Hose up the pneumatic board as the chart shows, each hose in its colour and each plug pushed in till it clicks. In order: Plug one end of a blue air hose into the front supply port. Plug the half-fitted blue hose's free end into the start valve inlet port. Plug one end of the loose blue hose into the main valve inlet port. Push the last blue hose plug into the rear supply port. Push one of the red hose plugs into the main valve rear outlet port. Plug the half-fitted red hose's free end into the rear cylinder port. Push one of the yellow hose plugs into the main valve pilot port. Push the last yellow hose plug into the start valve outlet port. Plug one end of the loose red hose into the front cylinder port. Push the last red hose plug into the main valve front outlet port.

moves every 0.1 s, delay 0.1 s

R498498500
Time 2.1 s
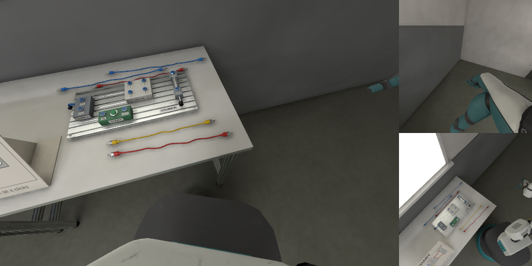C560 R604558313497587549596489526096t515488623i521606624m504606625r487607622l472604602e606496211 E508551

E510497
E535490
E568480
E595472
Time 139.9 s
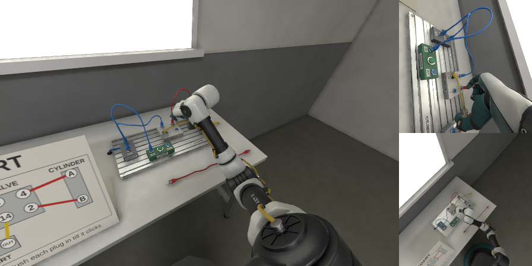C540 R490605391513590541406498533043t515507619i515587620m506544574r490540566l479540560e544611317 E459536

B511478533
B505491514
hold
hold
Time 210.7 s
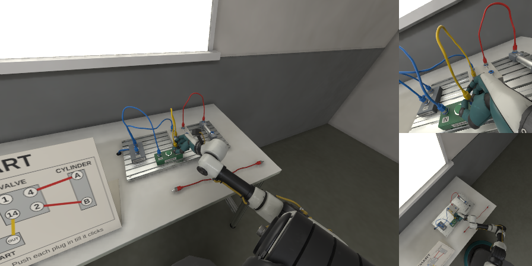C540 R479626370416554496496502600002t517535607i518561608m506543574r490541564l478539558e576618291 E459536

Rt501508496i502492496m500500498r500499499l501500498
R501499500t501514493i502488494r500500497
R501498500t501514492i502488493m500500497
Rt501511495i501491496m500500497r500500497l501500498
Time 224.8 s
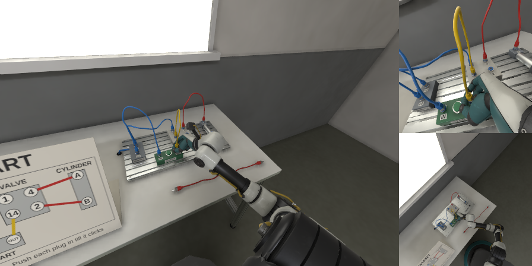C540 R479628370423562488496514599000t520542606i519551607m507546562r490543556l478542551e572618295 E459536

R500502499
hold
hold
hold
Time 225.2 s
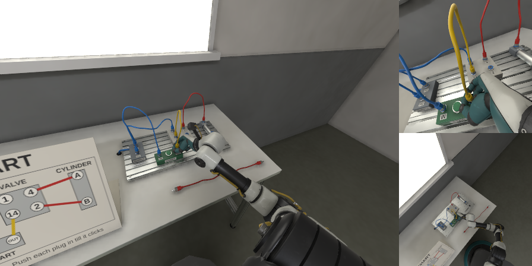C540 R479629370422561487496516599000t520542606i519551607m507546562r490543556l478542551e573618295 E459536

hold
hold
Rt500515490i503488492
Rt499506495i501496496m500499505r500498503l501499503
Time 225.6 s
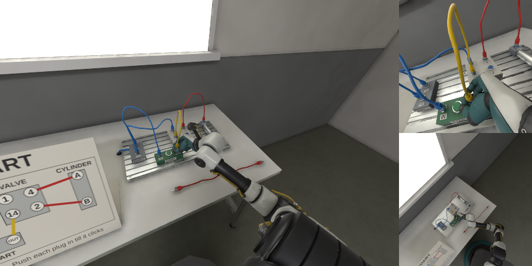C540 R479629370422561487496516599000t520542606i519551607m507546562r490543556l478542551e572618295 E459536

Rt497496499i499506500m500499507r500498507l501497505
Rt498492501i499509501m500499507r500498508l500498504
Rt498493501m499499507
Rt497495499m499499506r500499503l500500502
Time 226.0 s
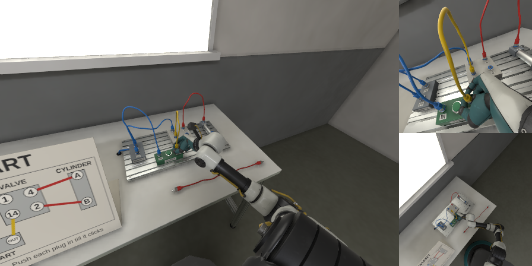C540 R479629370422561487496516599001t519535607i519558607m507544567r490541564l478539556e573618295 E459536

Rm499500506r500500502
Rm500500507r500500501
R499497499502500501500t499501498m500501507l500500502
R500494499504500502500m500500507
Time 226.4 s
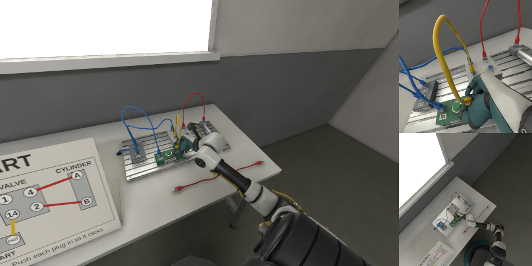C540 R479629370422561487496516599006t517531607i518560608m506544574r490540566l478539558e573618295 E459536

R502492498506501502500t501502500
R502490498508501503500t501502500m500500502l501500501
R502490498509501503500m500500501
R502491498508500503500
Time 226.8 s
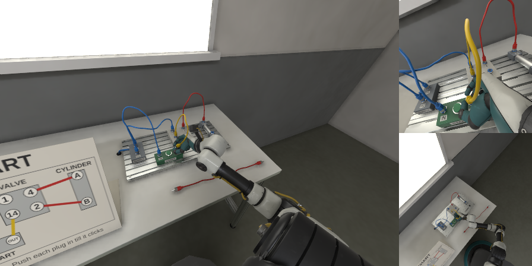C540 R480626370420559493496507600004t517533606i518560608m506544579r490540566l479539559e575617293 E459536

R501493498505500502500m500499498
R500495498503500501500
hold
Rm500500498
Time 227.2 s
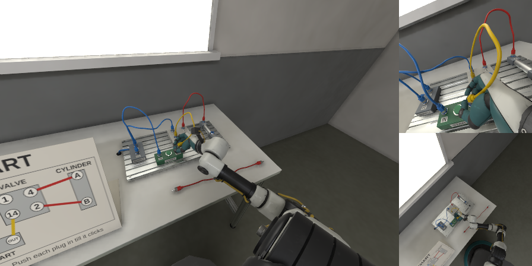C540 R480624370418558497496500600003t518534606i518560608m506543578r490540566l479539559e577617292 E459536

Rm500500498
Rm500500498
Rm500500498
hold
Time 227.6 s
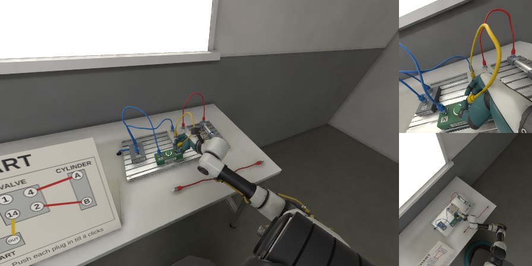C540 R480624370418558497496500600003t518534606i518560608m506543576r490540566l479539559e577617292 E459536

hold
hold
Rt500500501
hold
R500499499m500501499
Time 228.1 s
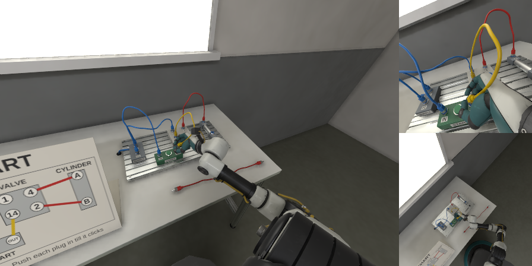C540 R480624370418558497496500600003t518533606i518560608m506543575r490540566l479539559e577617292 E459536

R503500500
R506502501
R508503501
R507503501500500498500
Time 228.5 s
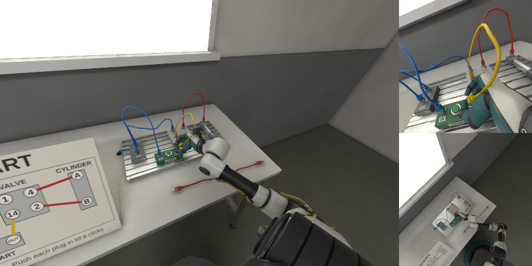C540 R482625370418558497496500600004t518533607i518560608m506544574r490540566l479539559e579615292 E459536

R502504500500500495500t500501499m500499501
R497504500500500492500
R494504500501500491500
R494503500501500491500t500494500i499506500
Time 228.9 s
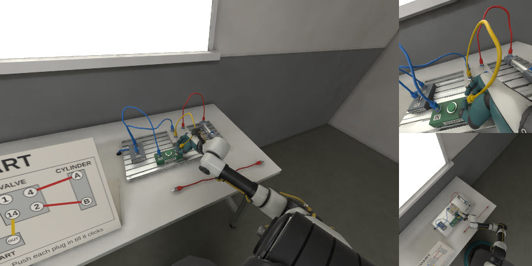C540 R482628371423563497496500600003t518534607i518560608m506543575r490540566l479539559e579615292 E459536

R495503500500500491500t499492500
R496502500500500490500t499492500
R497500499501500488500t500498500
R498499499501500488500i500501500
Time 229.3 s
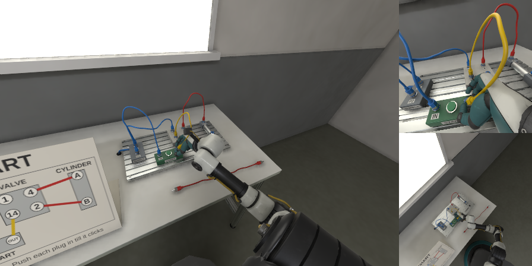C540 R481630371430572497496500600013t517526606i518566608m506543575r490540566l479539559e570621292 E459536

R499498499501500491500
hold
hold
hold
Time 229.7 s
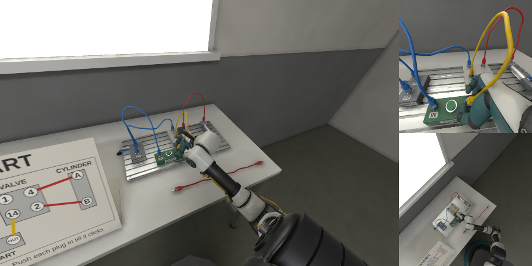C540 R481630371439580498496500600013t517527606i518567608m506543575r490540566l479539559e562625292 E459536

R499498501
R499499503
R499499503
R499498502
R499498501
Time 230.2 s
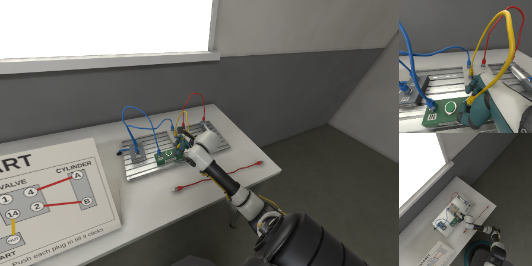C540 R481630372439580498496500600013t518527607i518567608m506543575r490540566l479539559e562624293 E459536

hold
Rt499501500
hold
hold
R503500498t499501499
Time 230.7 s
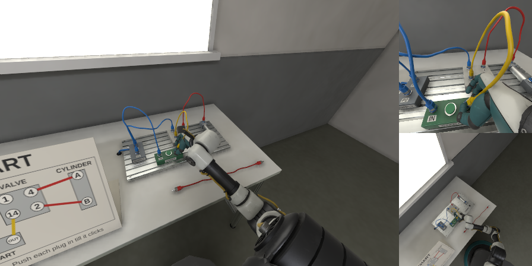C540 R481630373439580498496500600013t518526607i518567608m506543575r490540566l479539559e561624293 E459536

R506501496
R506500494t498502499
R505497493
R504494493
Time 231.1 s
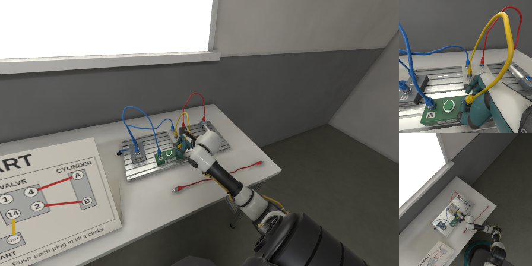C540 R483630372439580498497500600012t518528606i518567608m506543575r490540566l479539559e565623293 E459536

R503491494500500500500
R503490496t501499501
R503490497
R502491498
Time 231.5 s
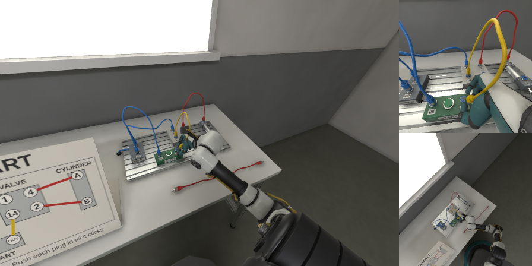C540 R484628370440580498497500600012t517528606i518567608m506543575r490540566l479539559e569621293 E459536

R502492498
R501495498
hold
hold
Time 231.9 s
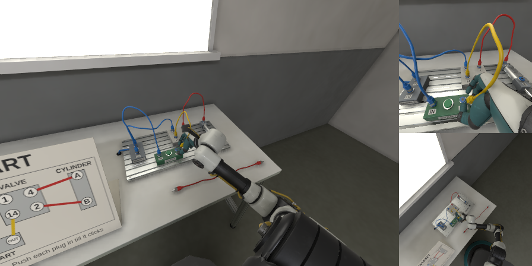C540 R485626369440580498497500600013t517527607i518567608m506543575r490540566l479539559e572618295 E459536

hold
R500497499t500505500i500495500
R501496499
R505496498500502498500i500495500
R510497497500505496500t500498500i501495500
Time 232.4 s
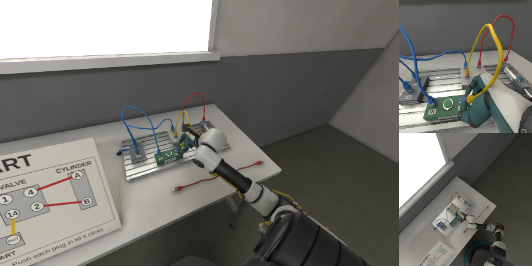C540 R486625369440580498497500600007t517531607i518563608m506543575r490540566l479539559e572618295 E459536

R515498496500507494500i501495500
R519498496500509493500t500498499i500499499
R523498496500510492500t500503498i500498498m500500499r500500499l500500499
R526498495500511490500t501507498i501496498m500500497r500500497l500500497
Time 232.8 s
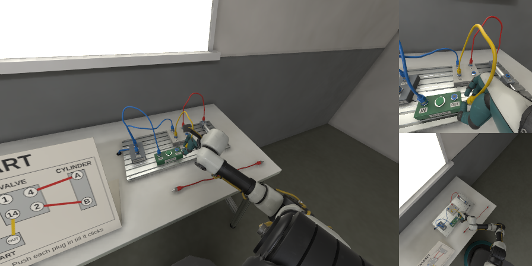C540 R493625369446584504507500600007t517529607i518559608m506543575r490540566l479539559e575616295 E459536

R528499495500512489500t501506498i501495498
R528501495500513489500t500505499m500500497r500500497l501500497
R528502495500513490500t500504498i500497499m500500497r500500497l501501498
R529504495499513489500t500504499m500500497l501501498
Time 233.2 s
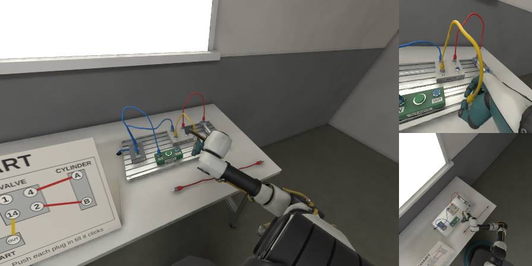C540 R504626367460591512524498597000t518534605i519554605m506544571r490540562l479539556e580612295 E459536

R529506495499513489500t500504499i500498500m500500497r500500497l500500498
R528509495500512489500t500504499i500498500m500500497l500500498
R527511495500512490500m500500497r500501497l500500498
R525512495500512490500t499500502i499504503m500500503r500500506l500499506
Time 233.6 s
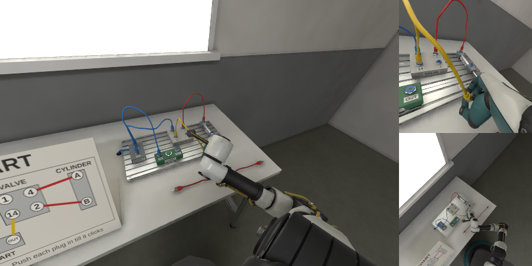C540 R517630366476596517540494592000t518538604i519552605m506544567r490540559l479540553e581613292 E459536

R523512496500511491500r500500507
R520512496499509492500
R518511497500508493500m500500502
R516511497500507493500m500500502
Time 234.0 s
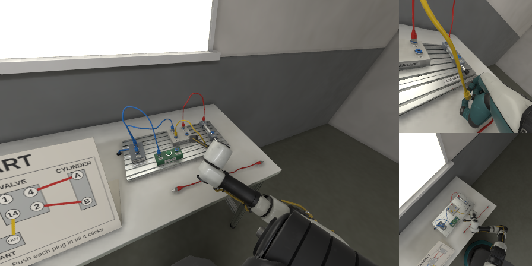C540 R527635364490598518552490585000t517538607i519556608m506544570r490540566l479539559e579618288 E459536

R512510497500506495500m500500502
R509509497500504496500m500500502
R507507498500503497500m500500502
R505506499500502498500m500500502
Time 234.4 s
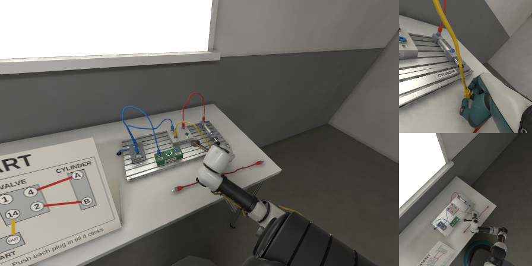C540 R532639364497598519557486581000t517538607i518556608m506543572r490540566l479539560e577621284 E459536

R502503499500502499500
R500501499
hold
hold
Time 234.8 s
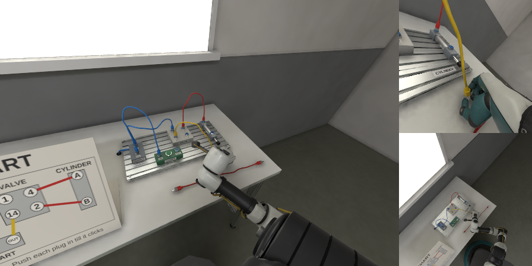C540 R533641364499598518558486580000t517538607i518556608m506543574r490540566l479539560e576622283 E459536

R499499499t500497500i500502500
R499500499t500494500i499506500
Rt500487500i499513499
hold
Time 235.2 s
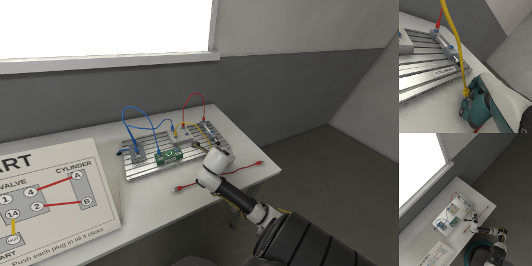C540 R533642364499598519558486580003t517534606i518560608m506543574r490540566l479539560e576622282 E459536

hold
hold
hold
hold
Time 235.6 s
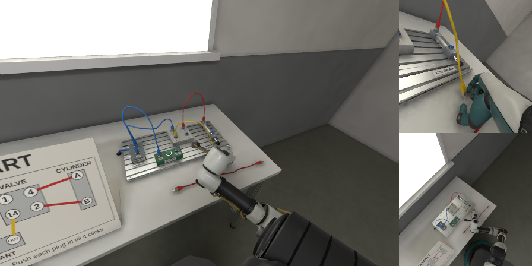C540 R533642364499598519558486580017t517525607i517570607m506543574r490540566l479539560e576622282 E459536

R498496500501502501500
R497495501502504503500
R497494501502506504500
R497494501502506504500
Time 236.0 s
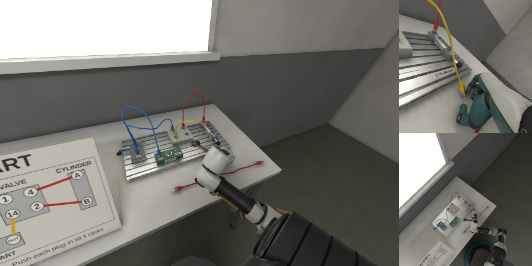C540 R533641364498598520561486578017t517525607i517570607m506543574r490540566l479539560e575623283 E459536

R497494501502505503500
R497494501502505503500
R498495500502504502500
R498496500501503502500
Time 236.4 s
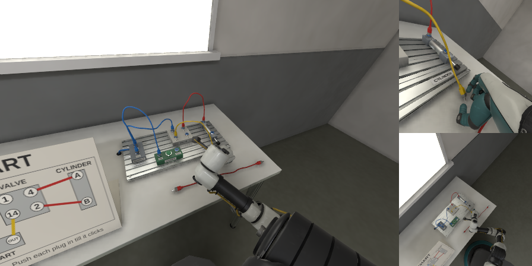C540 R532639365494597523568487572017t517525607i517570607m506543574r490540566l479539560e572624283 E459536

hold
hold
hold
R499487499501500499500
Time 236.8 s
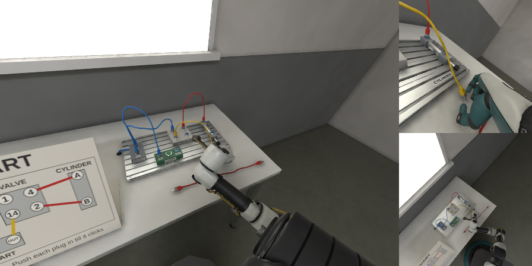C540 R531638365493597524569487571017t517525607i517570607m506543574r490540566l479539560e571624284 E459536

R498476500502500499500
R495472506504500496500
R492477512506500494500
R489484515507500492500
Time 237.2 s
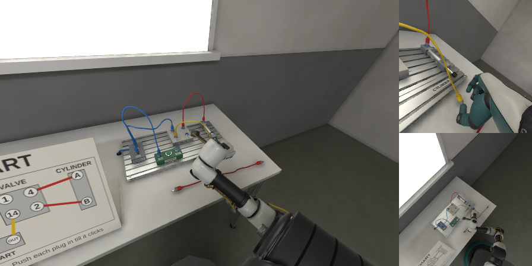C540 R530630367497596527569482570017t517525607i517570607m506543574r490540566l479539560e569624287 E459536

R489490514507500492500
R490495512506500493500
R493497510506500494500
R496498506504500496500
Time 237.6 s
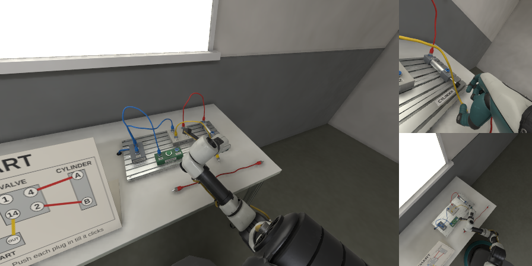C540 R527627373506593535566470568017t517525607i517570607m506543574r490540566l479539560e555630287 E459536

hold
R499498499
hold
hold
B499503495
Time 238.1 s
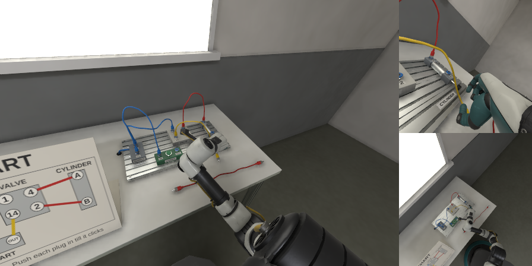C540 R527627374509592537566466568017t517525607i517570607m506543574r490540566l479539560e551631286 E459536

B495513482
B489525465
B485536450
B484543441
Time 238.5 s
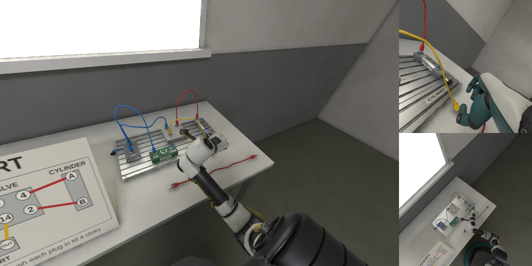C541 R526627373509592537566467568017t517525607i517570607m506543574r490540566l479539560e550631287 E459536

B484544439
B485540444
B488531456
B492519473
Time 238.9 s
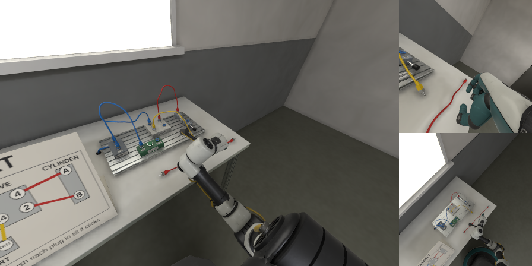C540 R527626375509592538566466568017t517525607i517570607m506543574r490540566l479539560e551631290 E459536

hold
hold
hold
hold
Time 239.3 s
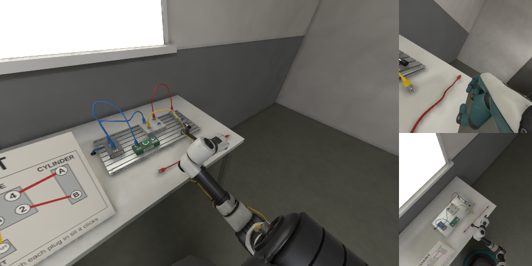C540 R527627375509592537566467568017t517525607i517570607m506543574r490540566l479539560e552631286 E459536

hold
hold
hold
hold
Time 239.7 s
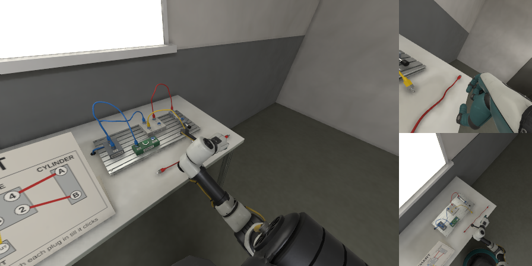C540 R526627374509592537566466568017t517525607i517570607m506543574r490540566l479539560e551631286 E459536

R491494508498503500500
R481490517495507499500
R469489527493510498500
R463492533491512498500
